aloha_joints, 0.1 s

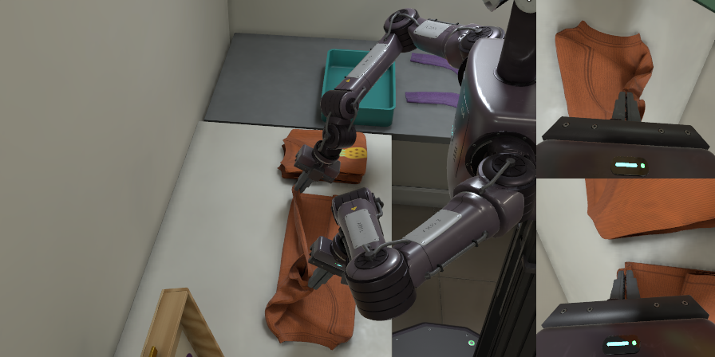R joints 65 55 -94 112 -50 -43 41, 477 -193 42, 45 0 -89, -89 -2 -45, 3. L joints 85 51 -114 130 -61 -46 72, 398 164 85, 45 0 -89, 89 2 45, 2. Torso joints 767. Base. Camera 328 1131 1245, 13 -74 -66, -99 -17 -1
[1.479, 0.886, -1.987, 2.264, -1.060, -0.804, 1.261, 0.02, 1.128, 0.958, -1.642, 1.957, -0.880, -0.750, 0.718, 0.03, 0.767, 0.000, 0.000, 0.000]

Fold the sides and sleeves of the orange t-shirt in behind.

[1.450, 0.877, -2.040, 2.269, -0.988, -0.890, 1.233, 0.01, 1.113, 0.971, -1.661, 1.970, -0.814, -0.786, 0.681, 0.00, 0.768, 0.000, 0.000, 0.000]
